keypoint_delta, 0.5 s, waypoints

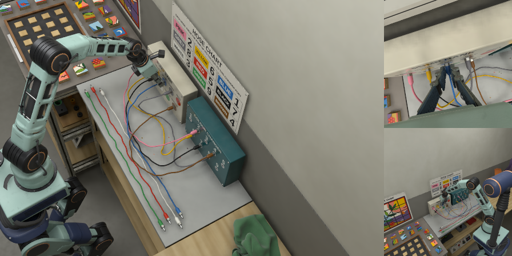R -52 1401 1174, 37 91 21, 49 0 -87, 14. Base. Camera 1543, 5 83 56, 100 -6 0

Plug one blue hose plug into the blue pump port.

R500500500492500513507500487 B500500500
